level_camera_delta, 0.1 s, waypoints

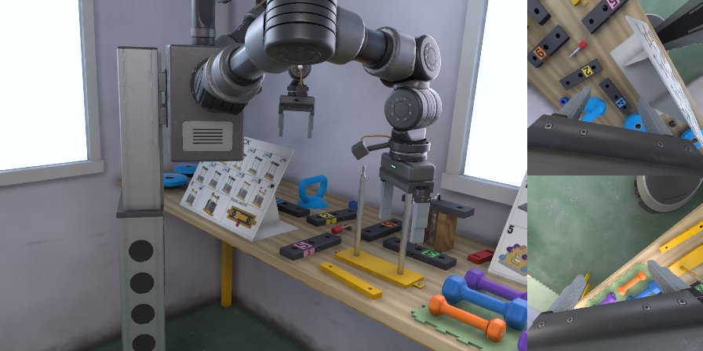R 256 294 826, 0 100 0, -21 0 98, 110. L 111 257 1557, -2 99 -13, -99 0 17, 82. Base. Camera 1308, 1 25 97, 100 -3 0

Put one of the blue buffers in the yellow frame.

R500500501500500500500 L507510532499482500495 B500500500
